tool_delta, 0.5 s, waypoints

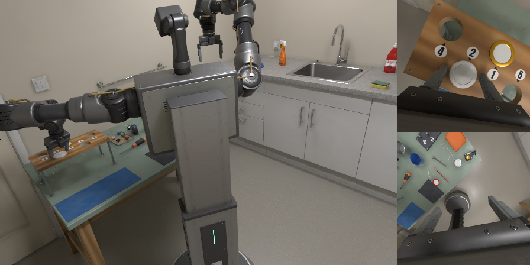R 34 355 1541, 0 100 0, 96 0 27, 110. L -788 680 1182, -32 92 21, 56 0 83, 75. Base. Camera 870, -5 47 88, 100 10 0

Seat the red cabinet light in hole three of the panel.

R500500500 L511512478499499503504 B500500500
